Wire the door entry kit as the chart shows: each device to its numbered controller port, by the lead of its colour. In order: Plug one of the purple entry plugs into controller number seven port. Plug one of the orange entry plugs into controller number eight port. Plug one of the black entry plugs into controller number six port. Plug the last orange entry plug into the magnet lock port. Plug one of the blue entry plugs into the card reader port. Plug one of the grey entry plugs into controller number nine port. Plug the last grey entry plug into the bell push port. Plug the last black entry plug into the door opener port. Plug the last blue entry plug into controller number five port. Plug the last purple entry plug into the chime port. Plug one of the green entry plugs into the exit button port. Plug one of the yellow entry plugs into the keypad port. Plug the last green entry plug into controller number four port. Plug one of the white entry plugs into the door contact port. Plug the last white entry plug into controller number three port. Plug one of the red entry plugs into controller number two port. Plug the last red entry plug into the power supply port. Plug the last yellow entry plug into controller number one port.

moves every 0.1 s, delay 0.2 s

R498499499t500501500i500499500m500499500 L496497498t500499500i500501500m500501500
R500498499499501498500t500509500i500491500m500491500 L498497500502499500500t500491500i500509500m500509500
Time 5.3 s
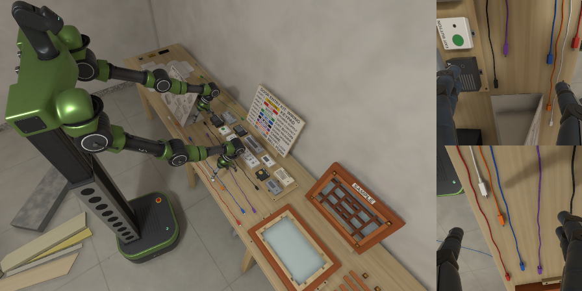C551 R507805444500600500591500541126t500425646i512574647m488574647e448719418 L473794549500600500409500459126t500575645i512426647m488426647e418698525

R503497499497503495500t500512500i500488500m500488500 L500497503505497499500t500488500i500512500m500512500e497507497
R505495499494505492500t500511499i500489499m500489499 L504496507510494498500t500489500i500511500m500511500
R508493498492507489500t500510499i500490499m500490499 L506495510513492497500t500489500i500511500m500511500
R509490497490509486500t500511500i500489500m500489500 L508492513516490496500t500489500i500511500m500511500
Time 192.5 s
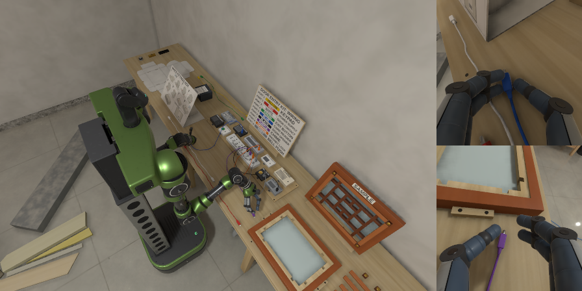C551 R550818392525564428422470446022t500480645i512519646m488519646e453810383 L444831538483564575595530497010t500513645i512486647m488486647e359803460

Lt500501500i500506500
Li500506500
Lt500494498i500503498m500505498
Lt500484493i500509495m500512495
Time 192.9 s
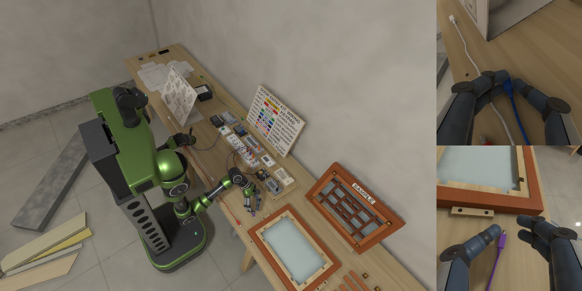C551 R550818392525564428422470446022t500480645i512519646m488519646e453810383 L443831538482564575595530497006t500512646i512492647m488487647e359803460

Lt500476487i500515491m500520491
Lt500477486i500515491m500523489
Lt500479488i500512494m500525489
Lt500480489m500525488
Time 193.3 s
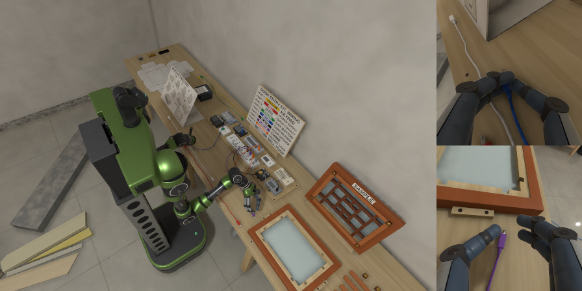C551 R550818392525564428422470446022t500480645i512519646m488519646e453810383 L443831538482564575595530497000t500507643i512501643m488486647e359803460

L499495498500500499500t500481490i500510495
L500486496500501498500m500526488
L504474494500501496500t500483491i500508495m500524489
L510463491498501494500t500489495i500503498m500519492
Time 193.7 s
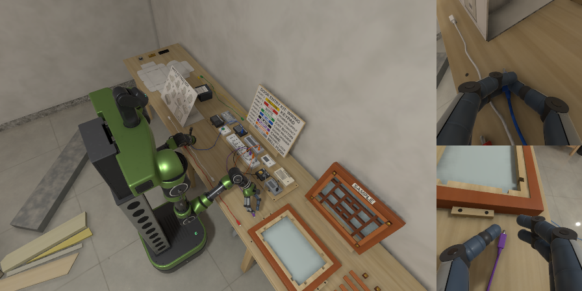C551 R550818392525564428422470446022t500480645i512519646m488519646e453810383 L443831537483564575595530497000t500507643i512502642m488486647e359803460

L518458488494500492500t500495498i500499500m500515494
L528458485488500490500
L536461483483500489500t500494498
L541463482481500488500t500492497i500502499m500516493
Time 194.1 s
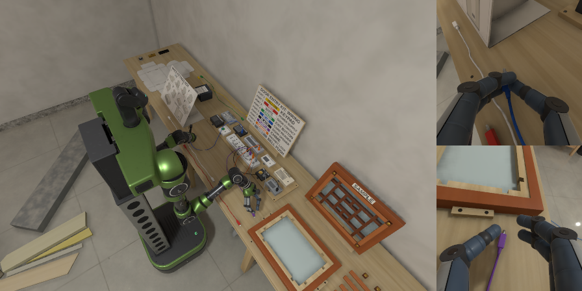C551 R550818392525564428422470446022t500480645i512519646m488519646e453810383 L448819534488568572597522495000t500508644i512500643m488486647e363805463

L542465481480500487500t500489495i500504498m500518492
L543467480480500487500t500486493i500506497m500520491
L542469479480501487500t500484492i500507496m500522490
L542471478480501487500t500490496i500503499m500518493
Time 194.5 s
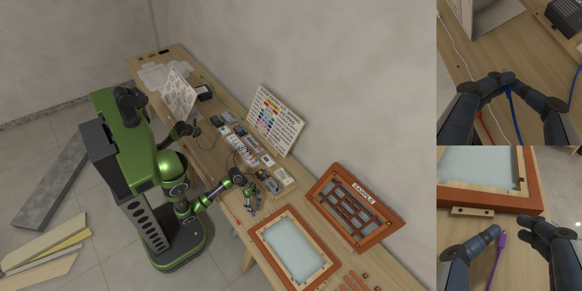C551 R550818392525564428422470446022t500480645i512519646m488519646e453810383 L462808528499583556599507492000t500508644i512500643m488486647e382809471

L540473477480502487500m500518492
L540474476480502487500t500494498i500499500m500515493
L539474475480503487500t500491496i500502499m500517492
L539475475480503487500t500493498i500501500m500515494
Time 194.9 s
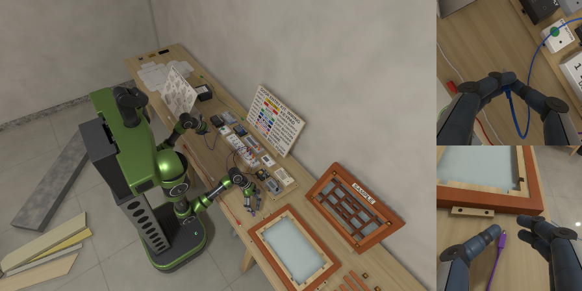C551 R550818392525564428422470446022t500480645i512519646m488519646e453810383 L476798520512593535599490491000t500508644i512501643m488486647e398810478

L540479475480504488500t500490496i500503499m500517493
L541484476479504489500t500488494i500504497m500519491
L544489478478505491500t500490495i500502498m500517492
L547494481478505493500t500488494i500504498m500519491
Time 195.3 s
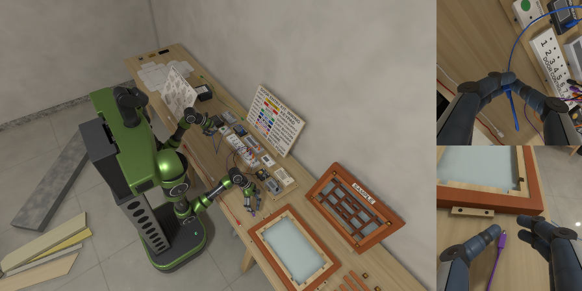C551 R550818392525564428422470446022t500480645i512519646m488519646e453810383 L490791511527596513596474492000t500508644i512501643m488487647e409808483

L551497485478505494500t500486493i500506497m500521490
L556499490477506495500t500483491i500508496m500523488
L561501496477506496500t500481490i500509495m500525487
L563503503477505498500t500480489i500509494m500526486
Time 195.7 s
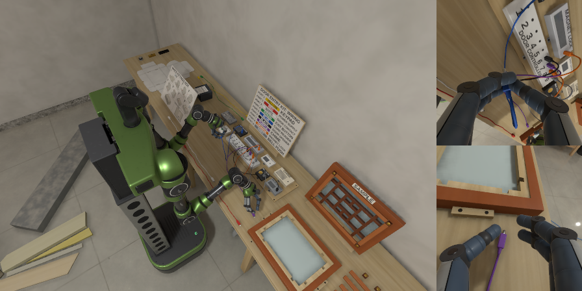C551 R550818392525564428422470446022t500480645i512519646m488519646e453810383 L507789504534593487594465494000t500508644i512501642m488487647e419805488

L562509509477503500500i500509495
L559517515477502502500
L550526517479500504500
L539534516482499506500
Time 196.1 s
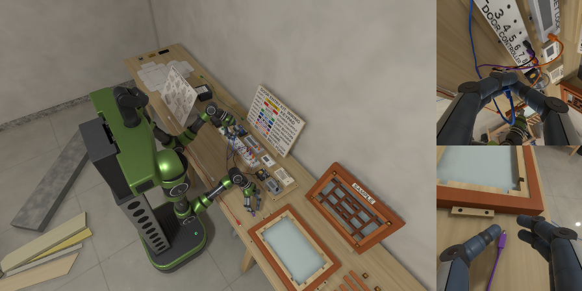C551 R550818392525564428422470446022t500480645i512519646m488519646e453810383 L528791504533586461593463498000t500507644i512503642m488487647e432798496

L527539512486498507500
L517540508490498507500
L509537504494499507500
L504532502496499506500
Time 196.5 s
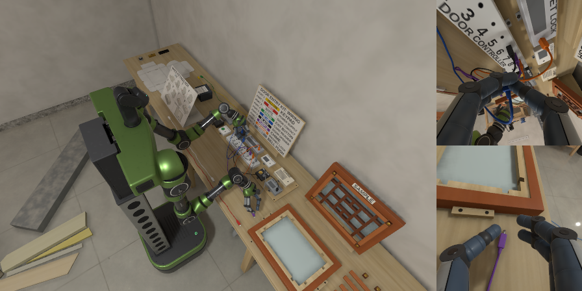C551 R550818392525564428422470446022t500480645i512519646m488519646e453810383 L541802509527578444596471505000t500507644i512503642m488487647e438793501

L501524501t500483492i500507496m500525487
Lt500489496i500503499m500521490
Lt500495499i500498501m500517493
L499501500m500516493
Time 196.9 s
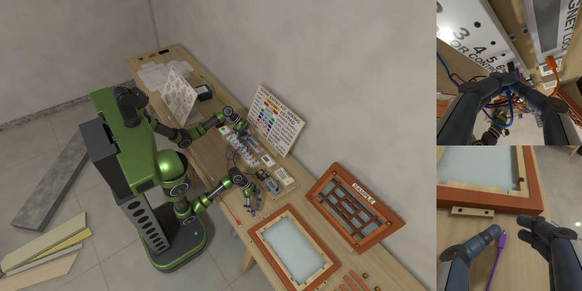C551 R550818392525564428422470446022t500480645i512519646m488519646e453810383 L543812510523577440597477508000t500508644i512503642m488487647e439793501

Lt500493497
hold
hold
L500503500502500497500
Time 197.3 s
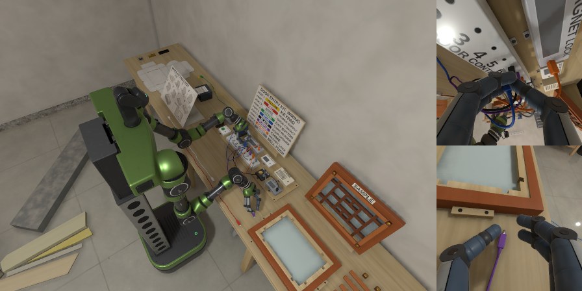C551 R550818392525564428422470446022t500480645i512519646m488519646e453810383 L543813510523577440597477508000t500509645i512501643m488487647e439793501

L500506501503500495500
L500508500502500495500
L499508500
L499508500
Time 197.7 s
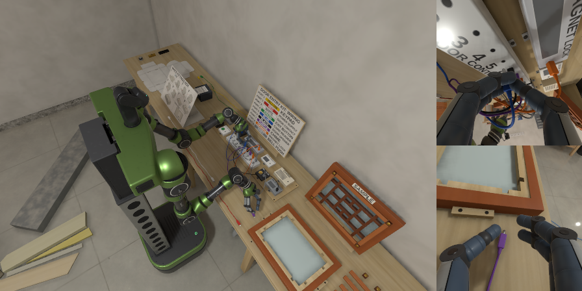C551 R550818392525564428422470446022t500480645i512519646m488519646e453810383 L543814510525577442596474507000t500509645i512500643m488487647e438794500

L499508500
L499508499
L499507498
L499508498t500491496i500502499m500517492
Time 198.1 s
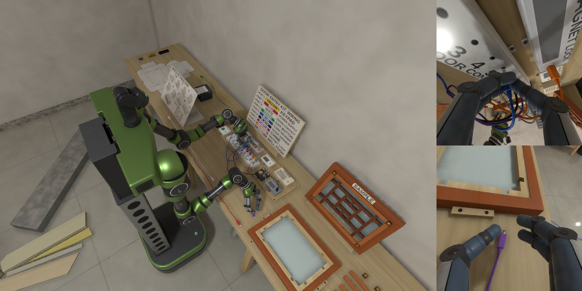C551 R550818392525564428422470446022t500480645i512519646m488519646e453810383 L543817510527577442596472507000t500509645i512500643m488487647e437794500

L499509498t500488495i500503498m500518491
R500499500 L499510498t500486493i500505497m500520490
L498510498t500483492i500507497m500521490
L498511498t500481490i500508496m500523488
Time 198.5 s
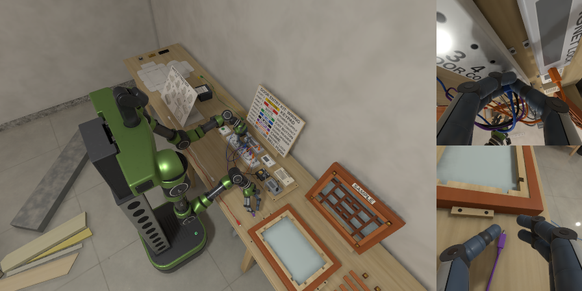C551 R550818392525564428422470446022t500480645i512519646m488519646e453810383 L543818510527577442596472507000t500509645i512501642m488488646e437794500

L498511498t500479489i500509495m500525487
L498511498
L499508497
hold
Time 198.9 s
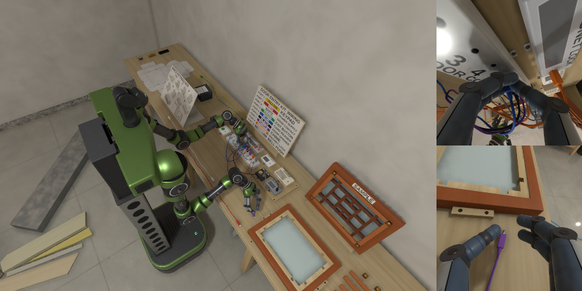C551 R550818392525564428422470446022t500480645i512519646m488519646e453810383 L543820510527576442596472507000t500508644i512504641m488488646e437795500

L499509497
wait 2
L499505498
L499501499t500477487m500522491
L499499499
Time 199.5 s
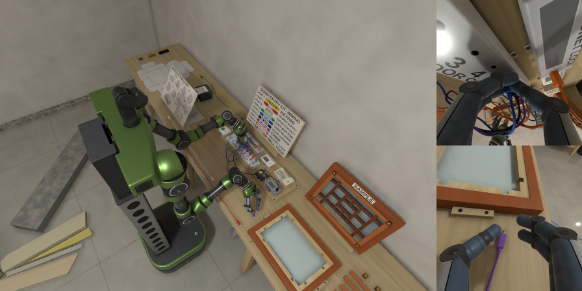C551 R550818392525564428422470446022t500480645i512519646m488519646e453810383 L543820510527576441596472507000t500508644i512504641m488488646e437795500

L499497500
hold
L498497499
Lt500483491i500504498m500520491
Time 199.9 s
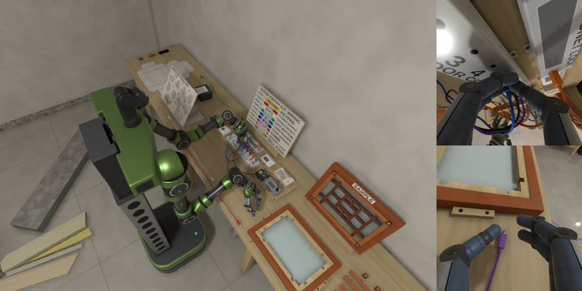C551 R550818392525564428422470446022t500480645i512519646m488519646e453810383 L544819510526577442596473507000t500508644i512504641m488487647e437795500

Lt500489495i500499501m500516494
L499498500t500490496i500498501m500515494
Lt500488494i500501499m500517493
R499506501 Lt500493497i500502499m500509497
R499517504 Lt500500499i500501500m500501500
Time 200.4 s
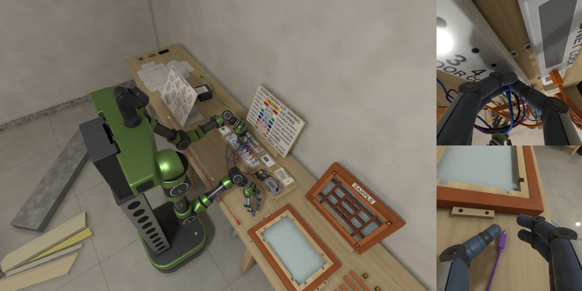C551 R550818392525564428422470446022t500480645i512519646m488519646e453810383 L543819510526577442596473507000t500508644i512501643m488486647e437795500

R498526506 L499499500t500501500i500499500m500499500
R498530506 L499500500t500502499i500497500m500498499
R498528505 Lt500503499i500496500m500497499
R498524503 Lt500508500i500486502m500493499
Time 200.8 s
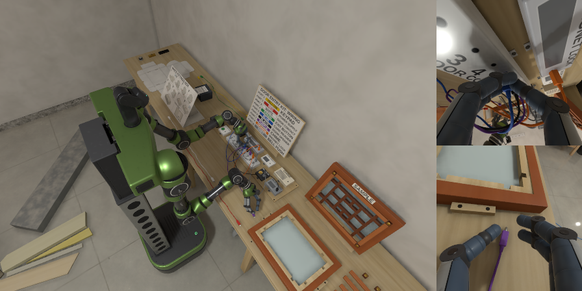C551 R550824394525564428422470446022t500480645i512519646m488519646e451810382 L543819510526577442596472507000t500510644i512502642m488484648e437795500

R498517502 Lt500508502i500484504
L499500499t500506502i500486504m500498500
R499504500 Lt500504501i500491502m500502500
Li500495501
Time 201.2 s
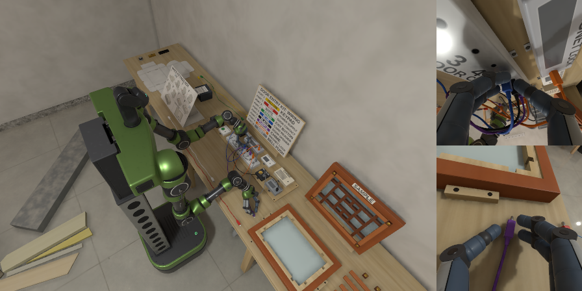C551 R550831395526564428421470446021t500481645i512519646m488519646e450810381 L543819510526577442596472507017t500517645i512488645m488479647e437795500

Rt500498501 Li500496501
hold
Rt500502501i500496500m500496500 Li500496501
Rt500503501i500495500 Li500495502
Rt500503501i500495500m500495500 Li500494502
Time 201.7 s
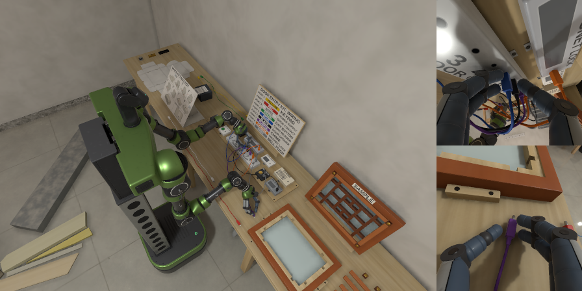C551 R550831395526564428421471446020t500482645i512519647m488519646e450810381 L543819510527577442596472507020t500520645i512484645m488481647e437795500

Rt500504500i500495500m500495500
Rt500504500i500495500m500495500 Li500494502
Rt500504500i500495500m500495500 Li500493502
Rt500499500i500495500m500500501
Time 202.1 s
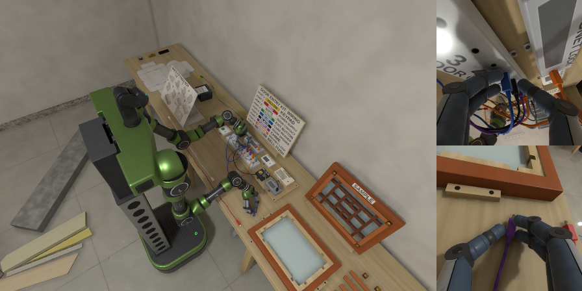C551 R550831395526564428421471446009t500487645i512513647m488514647e450810381 L543819510527577442596472507021t500520645i512483646m488481647e437795500

Rt500498500i500495500m500501500 Li500492502
Rt500501500i500497500m500499500
Rt500511496i500494497m500492497
Rt500520491i500487493m500484494
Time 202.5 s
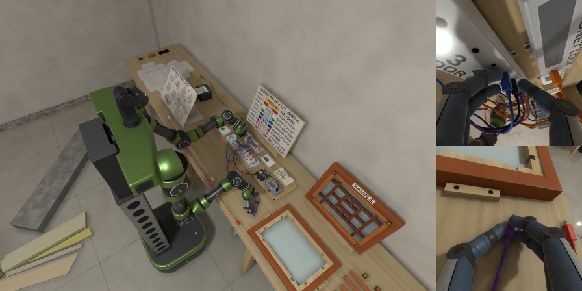C551 R550831395526564428422470446006t500487645i512507647m488513647e450810382 L543819510527577442596472507021t500520645i512482646m488481647e437795500

Rt500525486i500483490m500477490 Li500492503
Rt500521487m500477489 L499500500
Rt500520488m500475488 L496492504i500492503
R499500499t500519490i500490495 L493483508501500501500i500492502
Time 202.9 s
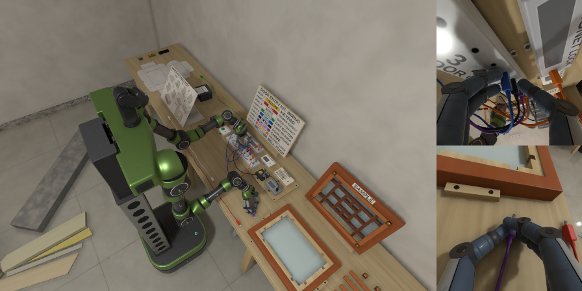C551 R550831395526564428422470446000t500493643i512498642m488513647e450810382 L543819510527577442596472507021t500520645i512482646m488481647e437795500

R498491501t500519490m500476489 L489471511504500502500
R499480504m500475488 L486463513508499504500i500503499
R502465508504500501500t500517491i500492496m500476489 L482462513514499506500i500506498
R505454511508500503500t500511495i500497498m500481492 L479464512518499508500
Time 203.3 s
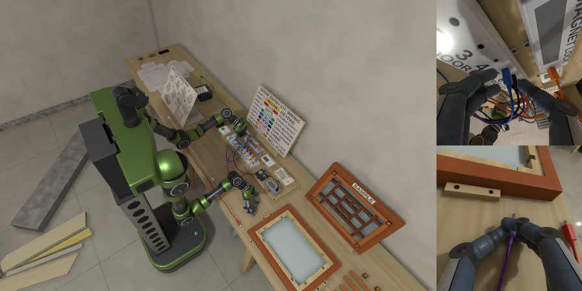C551 R550830395525564428422470446000t500493643i512498642m488514647e451810382 L541813513525579444596474507025t500520645i512475648m488481647e437794501

R510447513514500505500t500505498i500501500m500485494 L478469509520499509500
R514445514518500507500t500507498i500500499m500484494 L477472507521499510500
R518448514521500509500t500510495i500497498m500482492 L475476505521499511500
R520452514522500509500t500514493i500494497m500481491 L474479504521498512500
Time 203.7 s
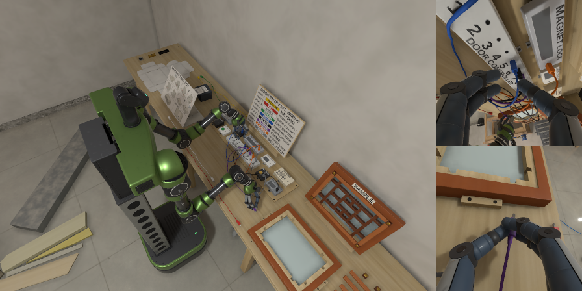C551 R552816399523573435423473443000t500492644i512500643m488513647e461809388 L534802517519590461598481503022t500520645i512480647m488481647e439793501

R521457514522500509500t500516492i500493497m500479490 L473482503521497512500
R522462515523500509500t500510496i500497499m500483493 L473484502521497512500
R524467516523499509500t500506498i500501501m500485494 L472487501521496513500
R526471517523499509500 L471489501521496513500
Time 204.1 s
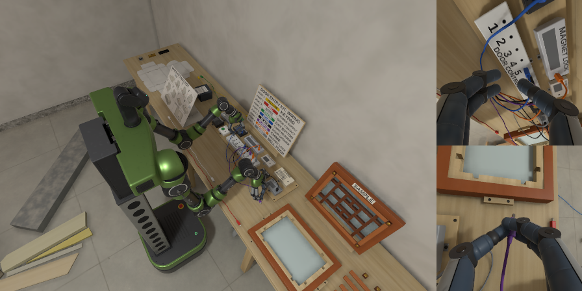C551 R559801405515588456425481437000t500492643i512498642m488513647e480804394 L526795519508599485600493503022t500520645i512480647m488481647e441793497

R528477518523499509500 L471492501521496513500
R529482519523500509500 L471493502521497512500
R530487520523500509500i500499499m500486494 L471495503521497512500
R531490521523500509500t500510496i500497499m500484493 L471497503521497512500
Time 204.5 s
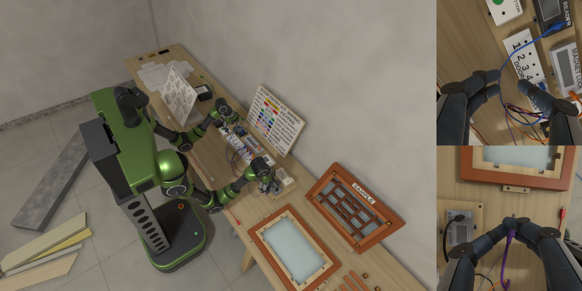C551 R568792411505598481427490432000t500491644i512500643m488513647e496797394 L516792521494599509600506508022t500520645i512480647m488481647e442794492

R532494521523500509500t500513494i500495497m500482491 L471498503521497512500
R533496521523500509500t500515492i500494496m500479490 L470500504521498512500
R534498522524500509500t500517491i500492495m500477489 L469501504521498512500
R535500523524500508500t500519490i500491495m500475488 L468503505521498512500
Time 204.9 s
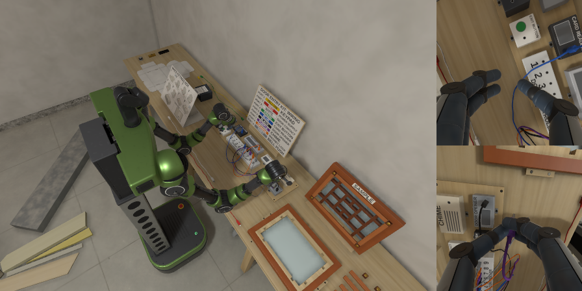C551 R578789419494600506428500431000t500491644i512499643m488513647e507791391 L506791522480593532598516514022t500520645i512480647m488481647e439796486

R536502524524500508500t500520489i500491495m500474487 L467505505520498511500
R538505524523500508500 L468506505518498510500
R541511526523500508500 L469507505516498509500
R542519527522500508500 L471508505514498508500
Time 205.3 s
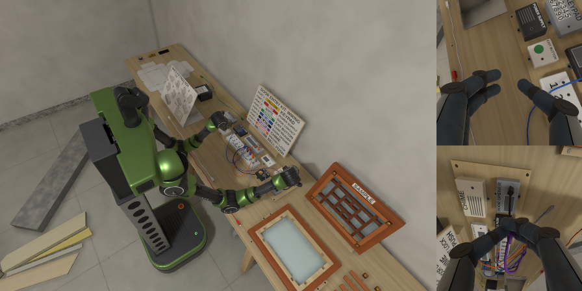C551 R590789427483593533428511432000t500492644i512497642m488513647e515784389 L496792524468579552595525521022t500520645i512480647m488481647e432801481

R538529524519500507500 L474509505512498506500
R532538520515501505500 L478508504509499505500
R522542514509501502500 L484506503506499503500
R513542510
